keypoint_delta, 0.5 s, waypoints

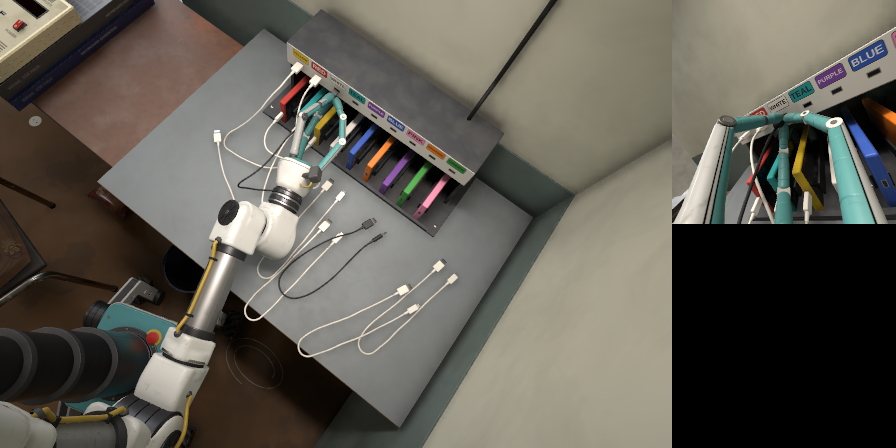R 50 697 479, 39 -14 91, 50 86 -8, 4, tips 0 -9 198, 5 3 198, -9 5 199. Base. Camera 841, 8 95 31, 100 -8 0

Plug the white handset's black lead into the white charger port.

R494484501512530499509520494t499505498i500500500m509492496 B500500500
